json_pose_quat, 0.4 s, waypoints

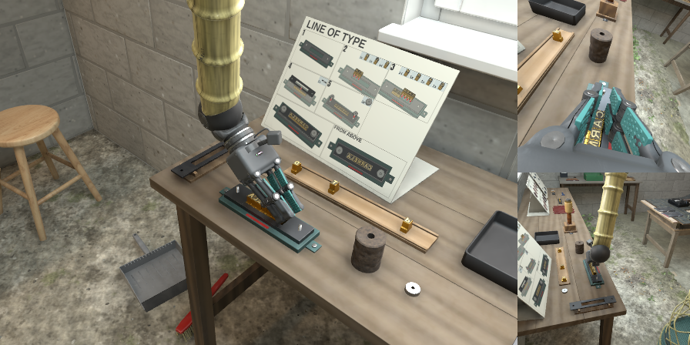R 704 -382 817, -5 -77 -64, -100 7 -1, 15. Base. Camera 150 -764 1416, 62 50 -61, 63 -77 0
{"arm": {"position": [0.704, -0.382, 0.817], "rotation": [0.310, 0.614, -0.664, 0.293], "gripper": 0.015}, "base": [0.000, 0.000, 0.000]}

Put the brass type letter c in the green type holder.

{"arm": {"position": [0.704, -0.381, 0.827], "rotation": [0.308, 0.614, -0.665, 0.293], "gripper": 0.030}}
